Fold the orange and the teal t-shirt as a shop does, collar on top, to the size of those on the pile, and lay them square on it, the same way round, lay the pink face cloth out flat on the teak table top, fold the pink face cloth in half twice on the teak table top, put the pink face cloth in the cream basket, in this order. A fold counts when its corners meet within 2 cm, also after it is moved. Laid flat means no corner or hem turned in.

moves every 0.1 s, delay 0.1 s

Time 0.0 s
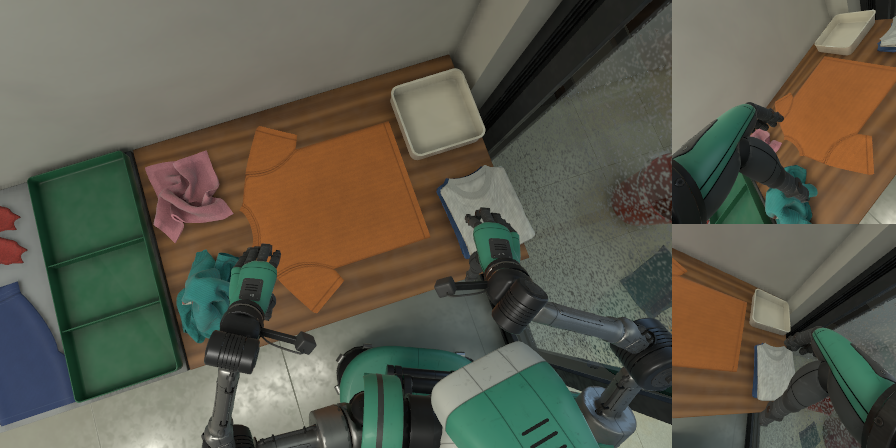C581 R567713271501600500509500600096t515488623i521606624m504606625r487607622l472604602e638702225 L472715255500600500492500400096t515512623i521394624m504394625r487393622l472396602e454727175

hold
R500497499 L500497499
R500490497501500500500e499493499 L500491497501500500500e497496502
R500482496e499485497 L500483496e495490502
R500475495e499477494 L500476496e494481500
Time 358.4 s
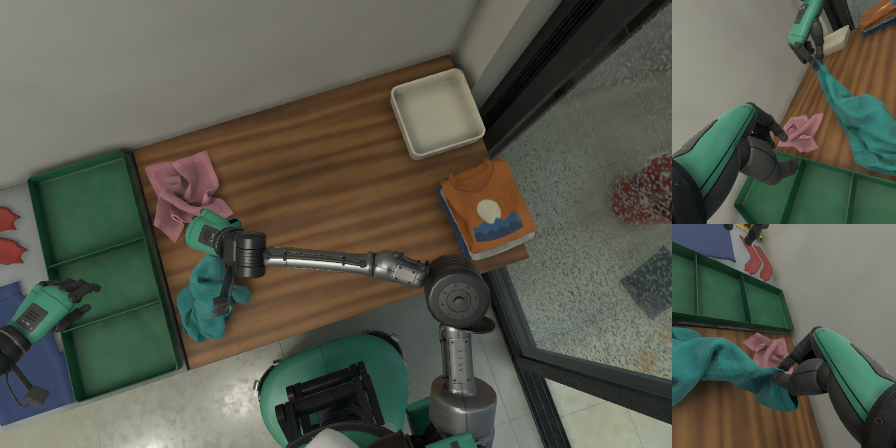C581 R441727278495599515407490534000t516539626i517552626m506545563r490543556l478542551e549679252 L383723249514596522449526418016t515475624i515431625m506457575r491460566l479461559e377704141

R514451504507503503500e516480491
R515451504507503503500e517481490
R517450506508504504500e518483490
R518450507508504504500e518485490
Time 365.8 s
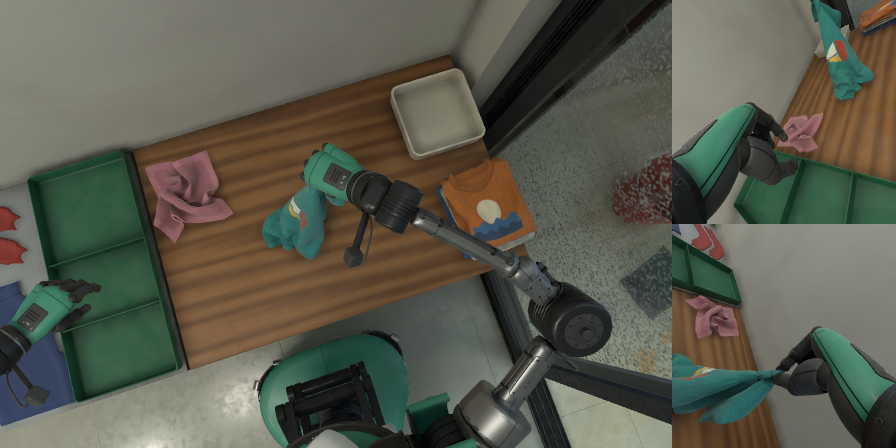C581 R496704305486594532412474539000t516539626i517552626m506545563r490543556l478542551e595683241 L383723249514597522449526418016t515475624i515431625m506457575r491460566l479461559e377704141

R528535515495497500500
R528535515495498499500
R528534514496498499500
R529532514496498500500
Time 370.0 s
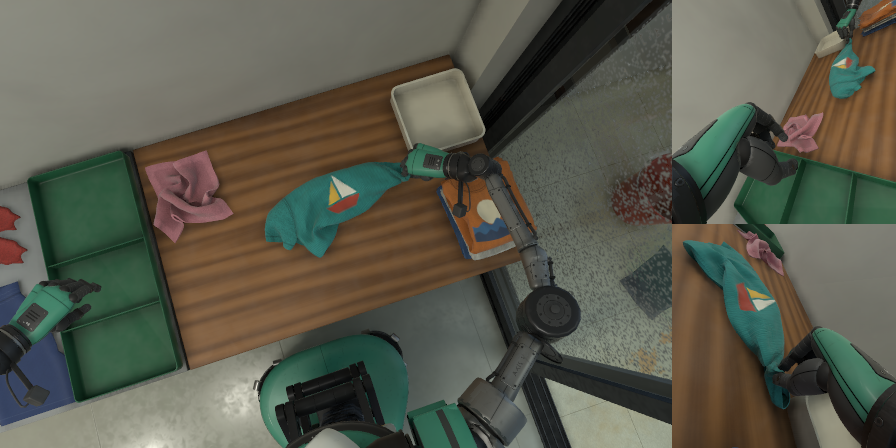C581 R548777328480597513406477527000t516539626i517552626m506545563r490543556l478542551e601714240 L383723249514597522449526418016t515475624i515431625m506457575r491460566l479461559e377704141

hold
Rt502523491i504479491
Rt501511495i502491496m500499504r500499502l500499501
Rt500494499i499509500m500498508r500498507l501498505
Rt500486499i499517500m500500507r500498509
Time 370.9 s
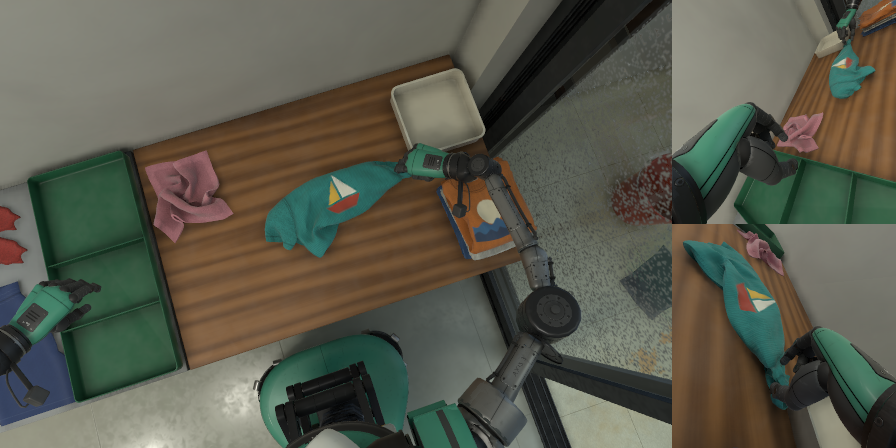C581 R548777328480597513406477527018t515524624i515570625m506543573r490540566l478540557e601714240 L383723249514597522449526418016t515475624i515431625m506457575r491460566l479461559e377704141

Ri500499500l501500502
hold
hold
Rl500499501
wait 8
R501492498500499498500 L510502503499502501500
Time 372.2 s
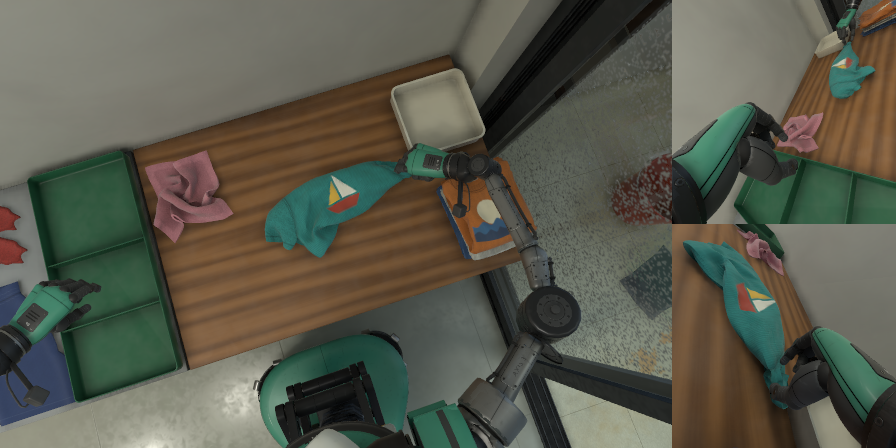C581 R548777328480597513406477527018t515524624i516570626m506543574r490540566l479539560e601714240 L383723249514597522449526418016t515475624i515431625m506457575r491460566l479461559e377704141

R501485496499498497500 L520504506498504501500
R502478494499496495500 L529507509498506502500
R502476493499495495500 L533509511497507502500
R501475492499494494500 L539512513497508502500e499497519
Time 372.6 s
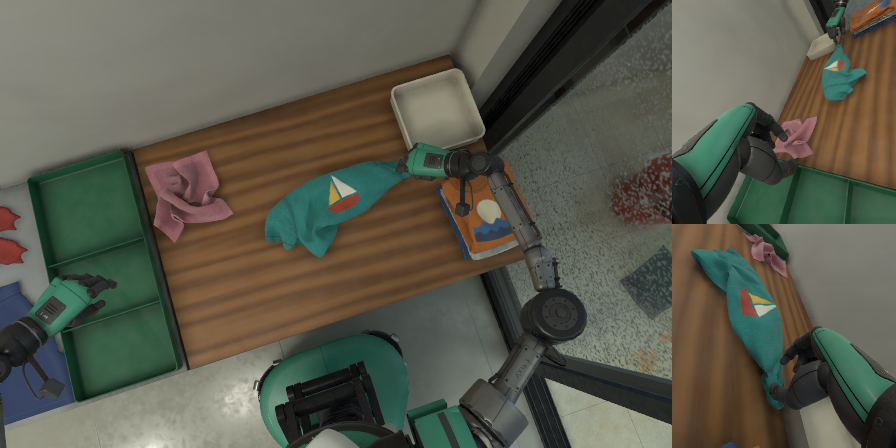C581 R549771326485598512404482523018t515524624i516570626m506543574r490540566l479539560e602712240 L391725251513597519444523421016t515475624i515431625m506457575r491460566l479461559e377704143

R499477491499493495500 L544515515496509503500e499495523
R493479488499491495500 L547517517497510504500
R487481484500490496500 L548520518498512505500
R477479482500489497500e499488500 L548521521499512505500
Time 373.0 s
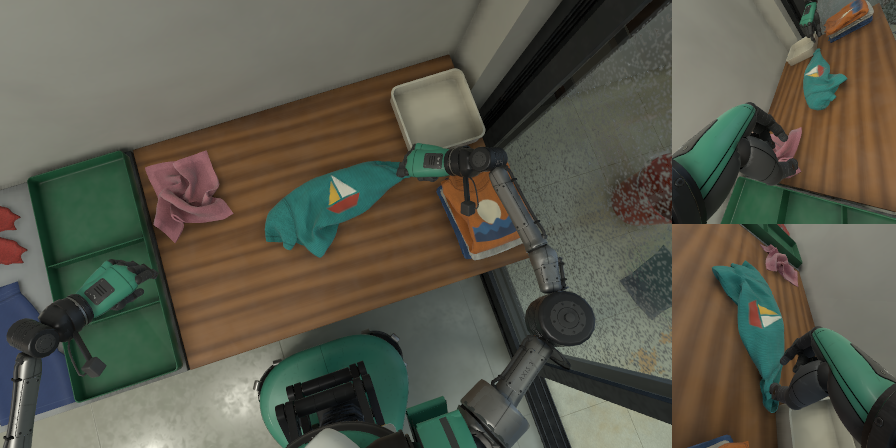C581 R548762321491599509401490513018t515524624i516570626m506543574r490540566l479539560e603708239 L409732257511599513433516428016t515475624i515431625m506457575r491460566l479461559e376703153

R470482478500489497500 L547525523499513506500
R462485476500489496500 L545526526499512506500
R458489476500490496500 L542528527499512506500
R456491478500491497500 L537526527500510506500
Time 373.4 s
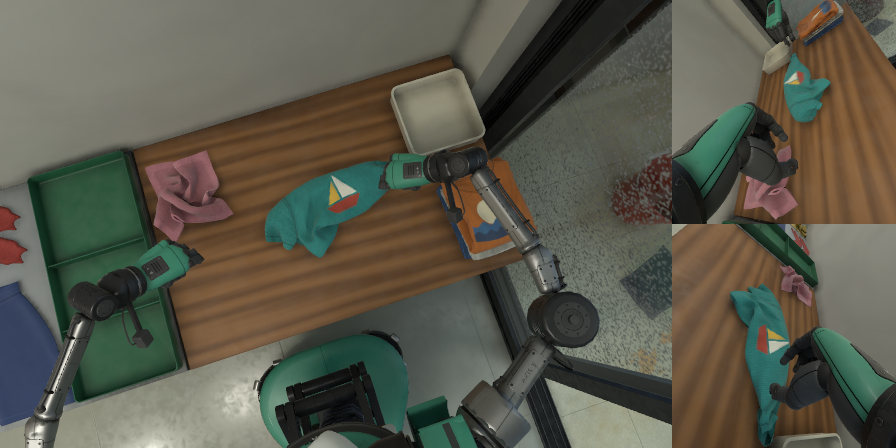C581 R535756313495599509400495498018t515524624i516570626m506543574r490540566l479539560e602704239 L427742267504600509420509441016t515475624i515431625m506457575r491460566l479461559e379702169

R458493478500492498500e488493510 L533525525500509505500
R462496480500493498500 L528521521500508504500
R468498483500495499500 L522518517500506503500
R481498490 L513509511501504502500
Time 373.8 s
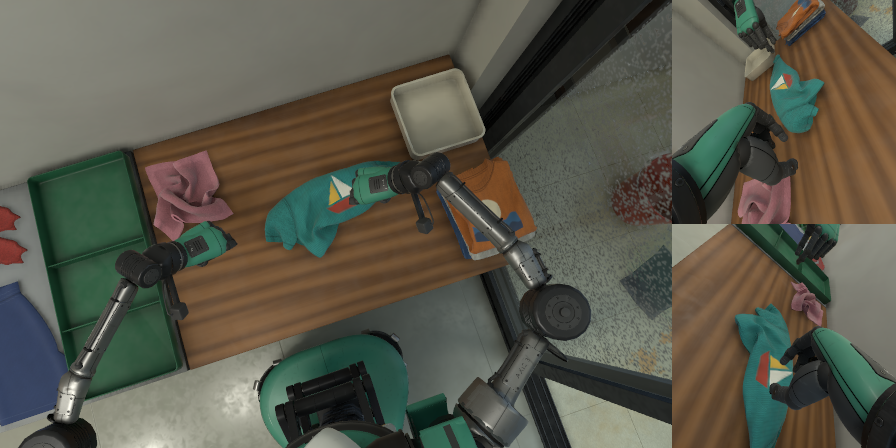C581 R519753304497600509401499487018t515524624i516570626m506543574r490540566l479539560e598702243 L440751277499600508413502451016t515475624i515431625m506457575r491460566l479461559e385705185

R493499496499499500500
hold
R500500499500500500500
hold
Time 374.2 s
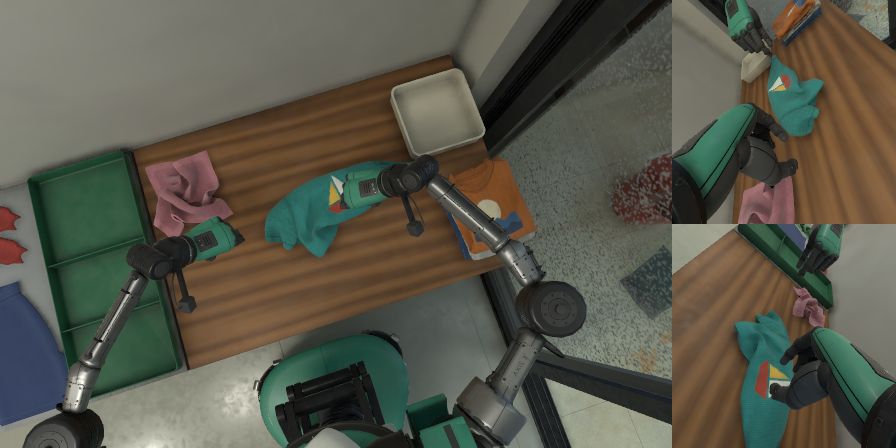C581 R515753303497600508401498486018t515524624i516570626m506543574r490540566l479539560e596701244 L442753279497600509412502453016t515475624i515431625m506457575r491460566l479461559e388706189

hold
B502497500
B508488500
R501500501 B517476500
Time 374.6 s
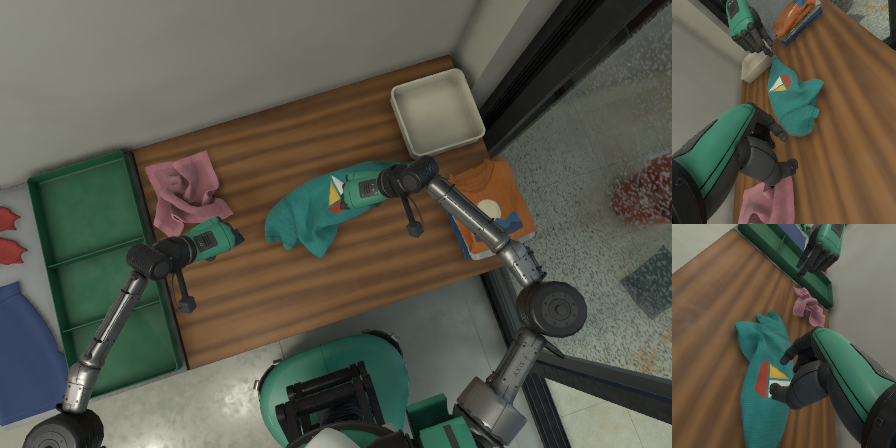C581 R516753303497600509401499486018t515524624i516570626m506543574r490540566l479539560e596702244 L442753279498600509412502453016t515475624i515431625m506457575r491460566l479461559e388706189

B525463499
B531455499
B533451499
B532453500
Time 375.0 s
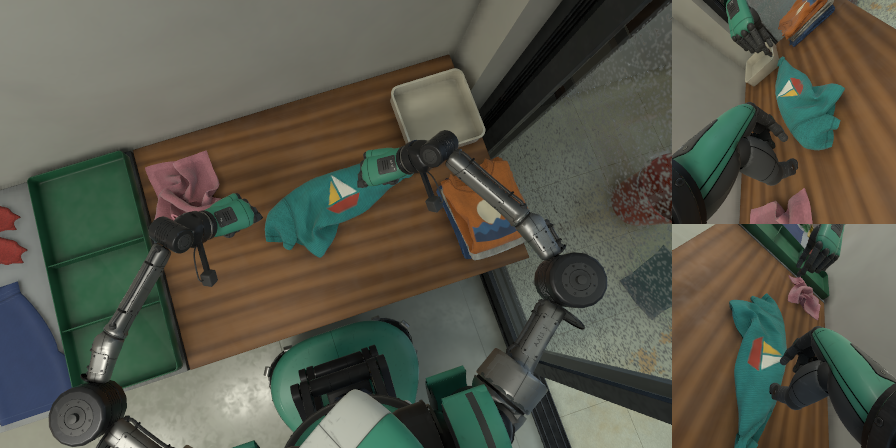C581 R527753318497600508401499486018t515524624i516570626m506543574r490540566l479539560e606702256 L454753294498600509412502453016t515475624i515431625m506457575r491460566l479461559e397706201

B528459499
B521470500
B513482500
hold
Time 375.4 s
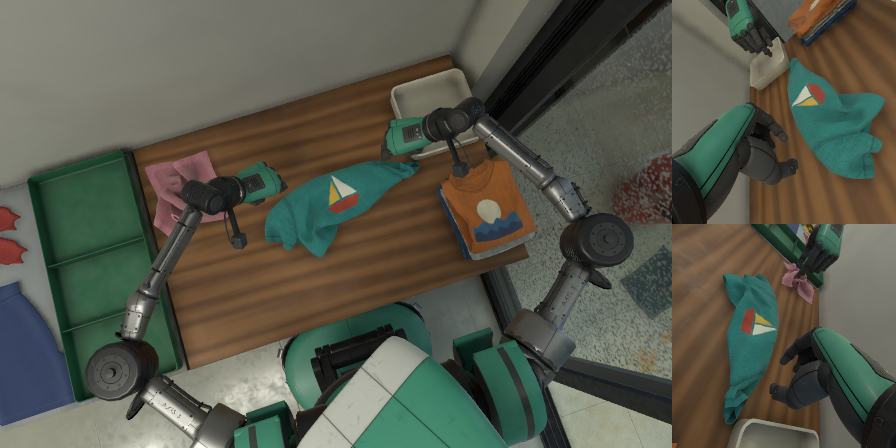C581 R539754333497600508401498486018t515524624i516570626m506543574r490540566l479539560e619702272 L466753309497600508411501454016t515475624i515431625m506457575r491460566l479461559e410706218

hold
hold
hold
hold
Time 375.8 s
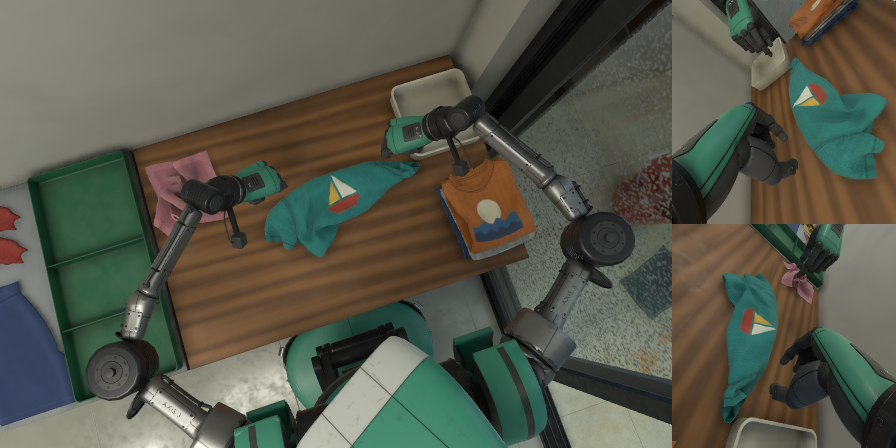C581 R539753333497600509401499486018t515524624i516570626m506543574r490540566l479539560e620702274 L465753309498600509412502453016t515475624i515431625m506457575r491460566l479461559e411706219

hold
hold
hold
R490518502494502498500t500498500i500502500 L504521501494495498500t500501500i500499500
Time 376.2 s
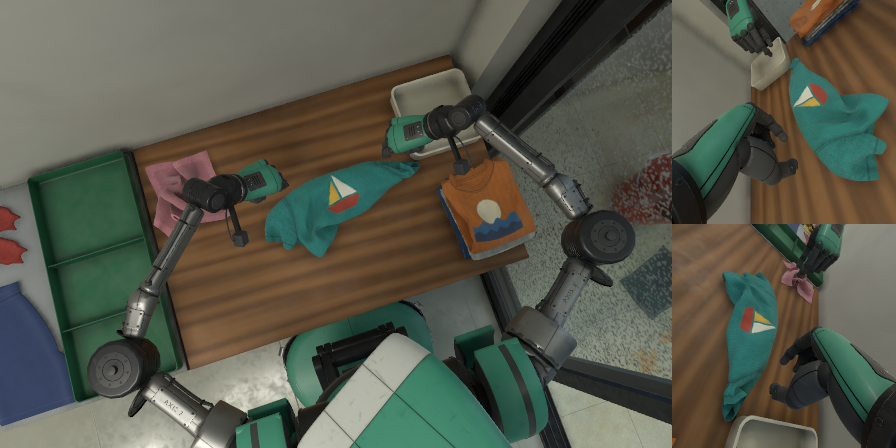C581 R539753333497600508401498486018t515524624i516570626m506543574r490540566l479539560e620702274 L466753309498600509411502454016t515475624i515431625m506457575r491460566l479461559e411706220

R481538505488505496500 L510543504488490496500
R474552507485506494500t500499500 L513559506484487495500
R475547508486505495500e459516520 L511553506485488496500i500499500e516517518
R484530504491503497500 L507534502491492498500
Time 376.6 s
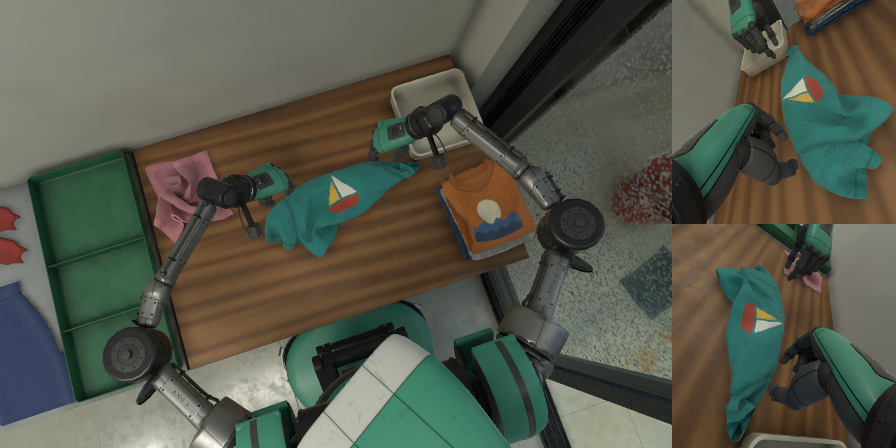C581 R532768335503600492400502492020t515522624i516571626m506544575r490540566l479539560e610706280 L469770310503600492418498442017t515476624i515430625m506457575r491460566l479461559e414711224

R494510500
L501500498500499500500
hold
L500500500
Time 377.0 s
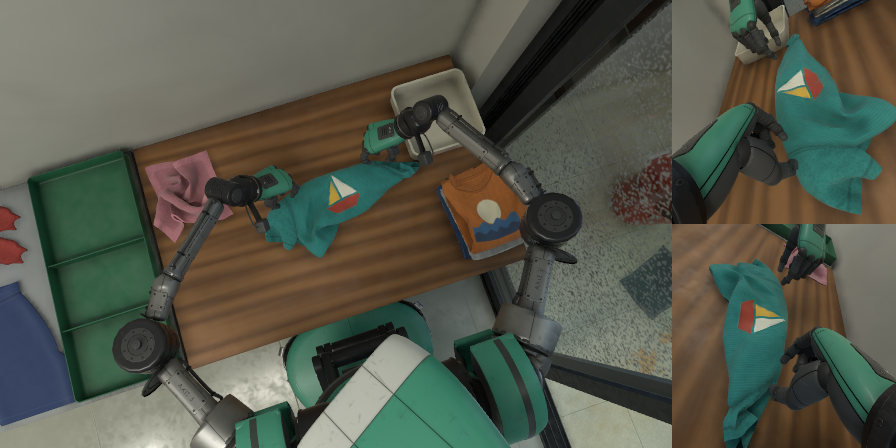C581 R529773335504599487400504494020t515522624i516572626m506544575r490540566l479539560e603708283 L471776310504599487421495438018t515476624i515430625m506457575r491460566l479461559e417714227

R498507502 L500507502
R494520503 L501518504
R493530502 L502527504
R496533501 L502528503
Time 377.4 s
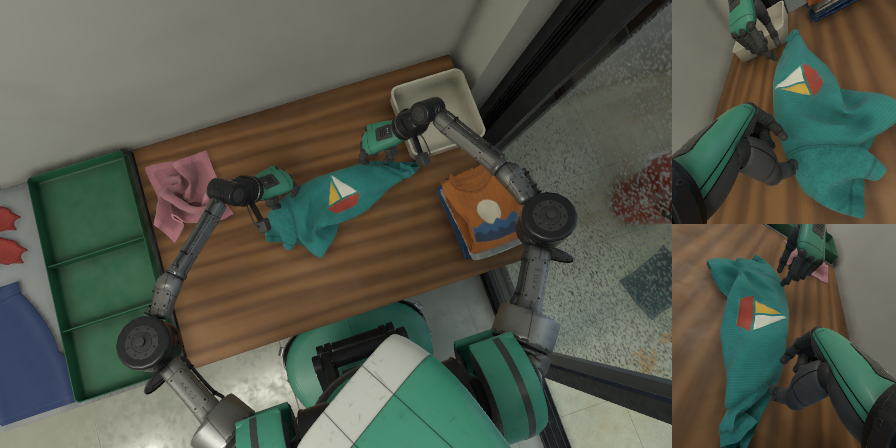C581 R528778336504599487400504494020t515522624i516572626m506544575r490540566l479539560e601710284 L471780311504599487421495438018t515476624i515430625m506457575r491460566l479461559e418715228

R499525500 L501522501
R500513500
Ri499500500 L499505498
hold
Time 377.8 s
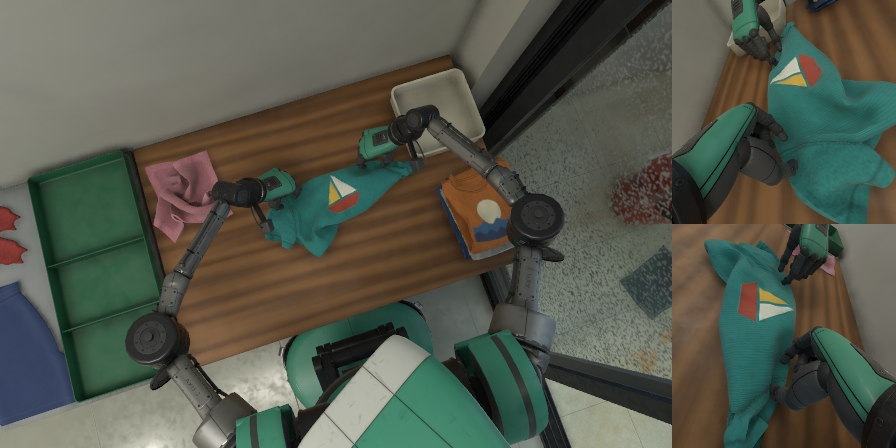C581 R527786336504599487400503494020t515522624i516571625m506544575r490540566l479539560e598715284 L472786312505599487421496438017t515476624i515431625m506457575r491460566l479461559e420720229

Lt501501500
Li500498500
Rt500502500i500497500 Lt500498500i499501500
Rt500505500i500495500 Lt500495500i500503500
Li500502501
Rt500504500i500495500 Lt500496500i500503500
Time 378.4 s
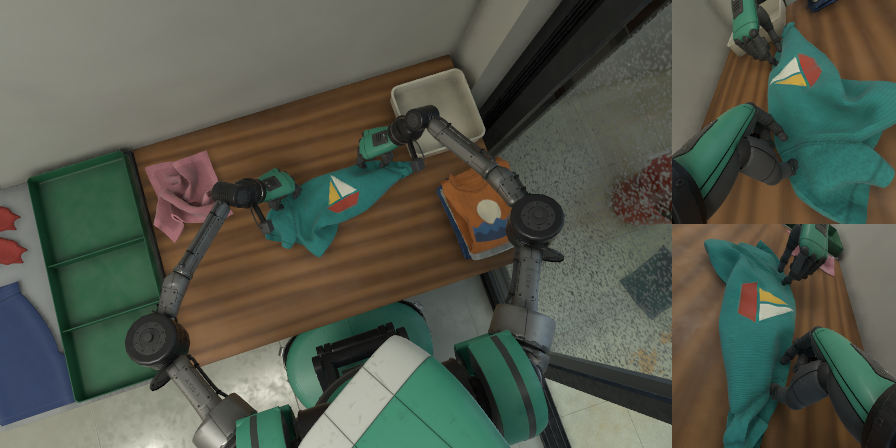C581 R527786336504599487400503494017t515524624i515569626m506544575r490540566l479539560e598715284 L472786312505599488421496438016t515475624i515431625m506457574r491460566l479461559e420720229

Rt500504500i500494500 Lt500496500i500504500
Rt500504500i500494500 Lt500496500i500504500
R501502500t500504500i501493500 Lt500496500i500504500
Rt500504500i501493500 Lt500496500i500499500
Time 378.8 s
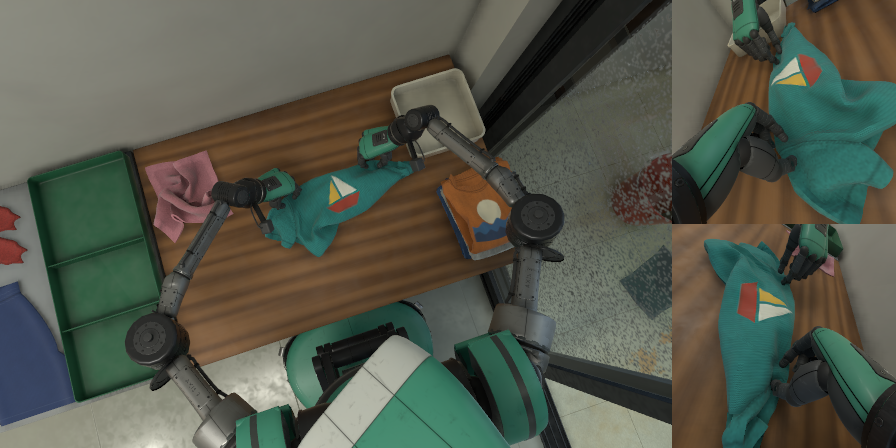C581 R527786336504599487400503494010t515529624i515564626m506544575r490540566l479539560e598715284 L472786312505599488421497438010t515470624i515433625m506457574r491460566l479461559e420720229

Rt500504500i501493499 Lt500496500i500499500
Rt500504500i501492499 Lt500496500
Rt500504500i501493499 Lt500495500
Rt499504500i500494500 Lt500495500
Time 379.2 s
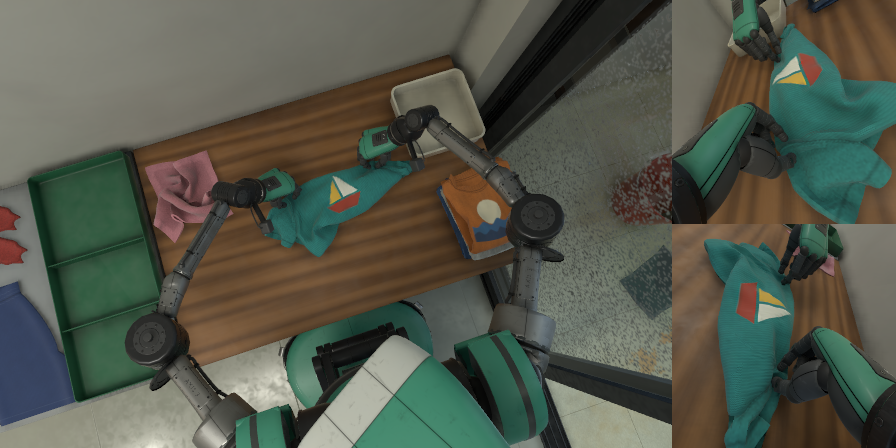C581 R527786336504599487400503494002t515534624i516558626m506544575r490540566l479539560e598715284 L472786312505599488421496438007t516466625i515432625m506457574r491460566l479461559e420720229

Rt499505500i500494499 Lt499495500
Rt500505500i501493499 Lt499495500
Rt500506500i501493498 Lt500494499
Rt500507499i500497499 Lt500493499
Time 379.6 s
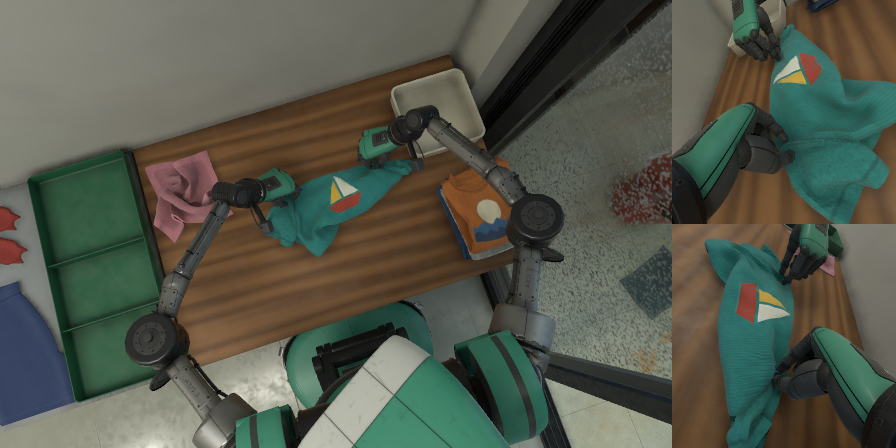C581 R527786336504599487400503494000t515536625i516554626m506544575r490540566l479539560e598715284 L472786312505599488421496438002t515461625i515432625m506457574r491460566l479461559e420720229

Rt501507498i501494498 Lt500494499
Rt501515495i502486495m500500497r500500498l500501498
Rt502522491i504479491r500500497l501500497 Lt500497500
Rt502525490i504477490m500500497r500500497l501501497
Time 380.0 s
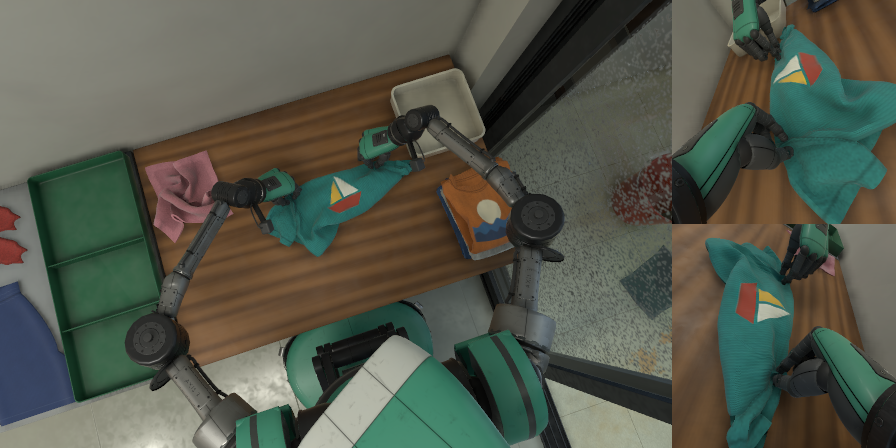C581 R527786336504599487400503494000t515537626i516552626m506544574r490540566l479539559e598715284 L472786312505599488421496438000t515456624i515432625m506457574r491460566l479461559e420720229

Rm500500497r500500497l501501497 Lt500498499i500503499
Rm500500497r500500497 Lt501491496i501511498m500500498r500500498l500500499
Rm500500497r500500497l500500498 Lt501484492i502518495m500500497r500500497l500500497
Rm500500497r500500497l500500498 Lt502483492i503519494m500500497l501500497
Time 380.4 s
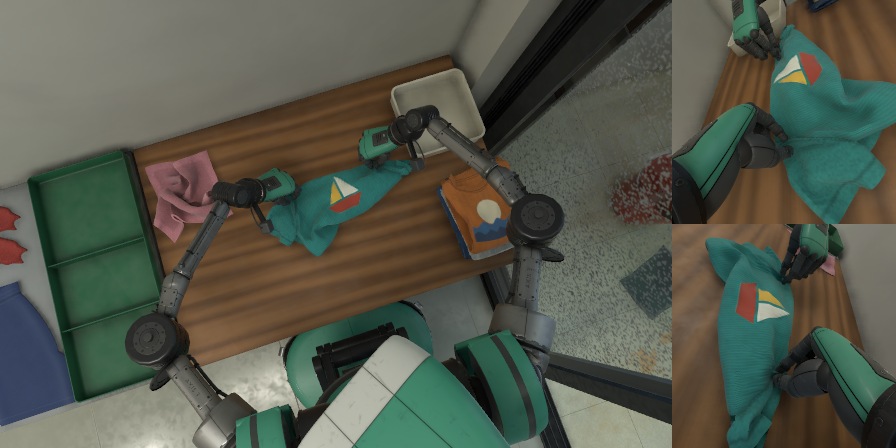C581 R527786336504599487400503494000t515538625i517552626m506544570r490540562l479540555e598715284 L472786312505599488421496438000t516454624i515433625m506457574r491460566l479461559e420720229

Rm500500497l500500498 Lt501485493m500500497r500500497
Rm500500497r500501497l500501498 Lm500500497r499500497l501499498
Rm500500497l500501498 Lm500500497l500500498
Lm500500497r500500497l500500498
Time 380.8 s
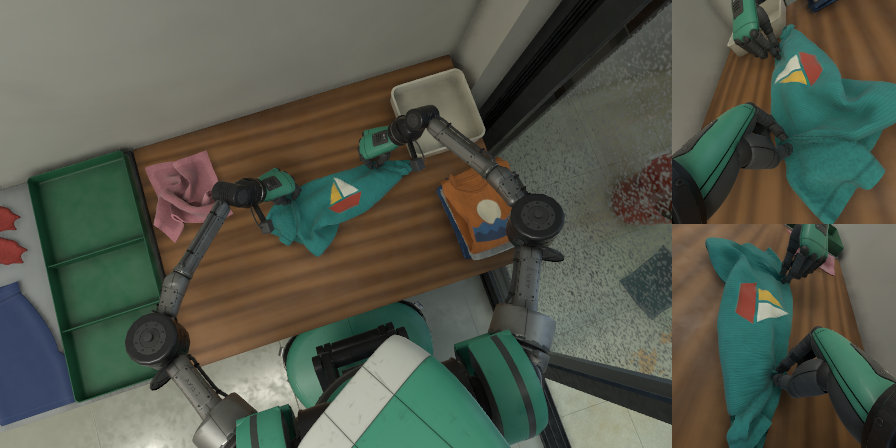C581 R527786336504599487400503494000t515538625i517552626m506544566r490541559l479540553e598715284 L472786312505599488421496438000t516452623i516435625m506457570r490460562l479460556e420720229

Rm500501498r499501498l500501499 Lm500500497l500500498
Lm500500497r500499497l500499498
Rr500501499 Lm500500497l500499498
Rr500502499 Lr500499498l500499498
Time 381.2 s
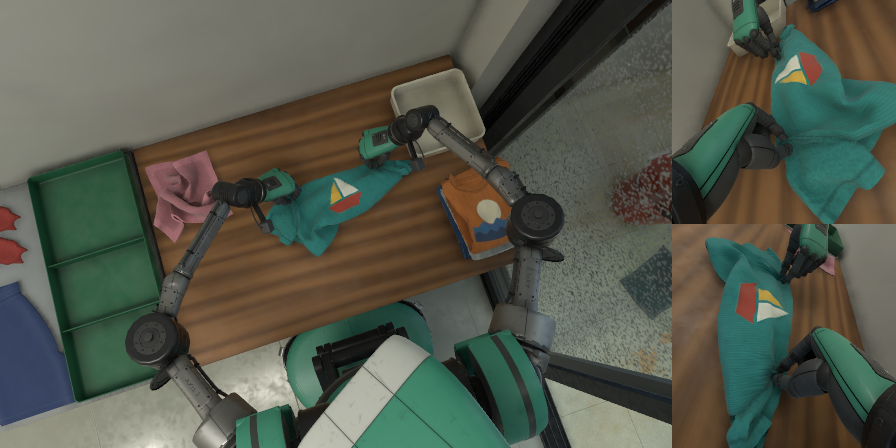C581 R527786336504599487400503494000t515538625i517552626m506545563r490542556l478542551e598715284 L472786312505599488421496438000t516452623i516435625m507457566r490460559l479460553e420720229

Lm500499498r500499498
Ll500499499
Lm500499499r499499499
Lm500499499r499498499
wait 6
R500492499501500500500 L499494498501500501500
